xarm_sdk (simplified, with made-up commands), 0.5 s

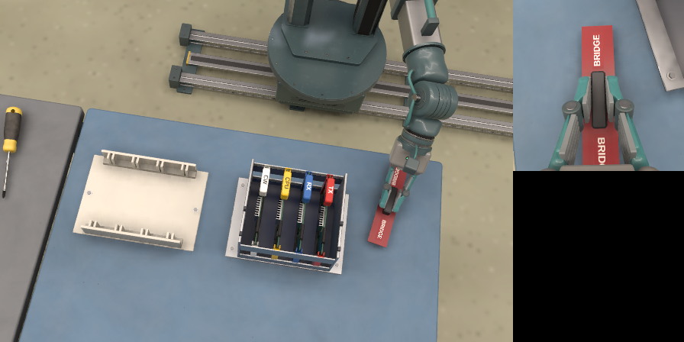R 816 108 33, 68 -14 -72, -20 -98 0, 15. Base. Camera 1265 -161 1182, -38 -1 -92, -14 99 4
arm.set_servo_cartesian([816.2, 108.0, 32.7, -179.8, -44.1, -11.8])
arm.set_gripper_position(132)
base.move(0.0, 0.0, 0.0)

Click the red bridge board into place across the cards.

arm.set_servo_cartesian([826.0, 90.1, 138.8, -179.8, -43.9, -19.9])
arm.set_gripper_position(0)
